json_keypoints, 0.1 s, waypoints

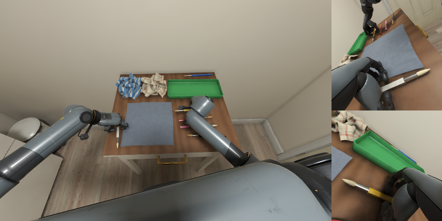R 495 -259 803, -1 0 -100, 92 -39 -1, 11, tips 18 27 107, 26 65 109, 6 44 75, -13 40 67. L 470 157 802, 0 -1 -100, -16 99 -1, 12, tips 17 -27 108, 26 -66 109, 6 -44 75, -13 -40 67. Base. Head -13 56. Camera 119 -16 1438, 54 -12 -83, -22 -98 0
{"right": {"points": [495.1, -259.1, 922.8, 480.1, -252.8, 802.9, 508.9, -265.1, 802.7], "thumb": [17.5, 26.8, 107.5], "index": [25.6, 65.4, 108.9], "middle": [5.6, 43.7, 75.1], "ring": [-13.1, 40.2, 67.0]}, "left": {"points": [469.4, 158.4, 922.1, 467.3, 172.6, 801.9, 472.5, 141.4, 802.3], "thumb": [17.3, -26.6, 107.7], "index": [25.7, -65.8, 109.0], "middle": [5.6, -43.6, 74.9], "ring": [-13.1, -40.4, 66.8]}, "base": [0.0, 0.0, 0.000], "head": [-0.223, 0.985]}

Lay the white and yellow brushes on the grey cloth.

{"right": {"points": [495.2, -259.1, 921.6, 480.3, -252.9, 801.7, 508.9, -265.1, 801.5], "thumb": [17.5, 27.0, 107.4], "index": [25.8, 65.7, 108.9], "middle": [5.6, 44.5, 75.2], "ring": [-13.1, 40.9, 67.0]}, "left": {"points": [469.3, 158.2, 920.9, 467.5, 172.6, 800.8, 472.4, 141.4, 801.1], "thumb": [17.2, -26.7, 107.7], "index": [25.7, -66.1, 109.1], "middle": [5.6, -42.9, 74.9], "ring": [-13.1, -40.4, 66.2]}, "base": [0.3, 0.0, 0.000]}
